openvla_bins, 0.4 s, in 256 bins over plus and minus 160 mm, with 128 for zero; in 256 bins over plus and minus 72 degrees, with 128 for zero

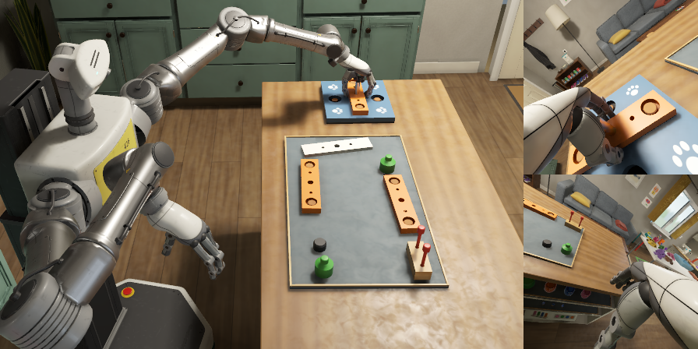R -144 172 1146, 2 77 63, 91 25 -33, 104, tips 9 -10 133, 25 112 135, 7 113 135, -11 113 131. L 335 -286 1928, 3 77 64, -100 3 0, 53, tips 13 -15 134, 26 -84 136, 7 -84 136, -11 -47 60. Base. Camera 1052, -2 -77 -63

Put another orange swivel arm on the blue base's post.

128 128 128 128 128 128 255 128 128 128 128 128 128 128 128 128 128 128 128 128 123 125 128 129 129 179 127 132 128 128 121 128 128 122 128 128 130 135 128 128 128
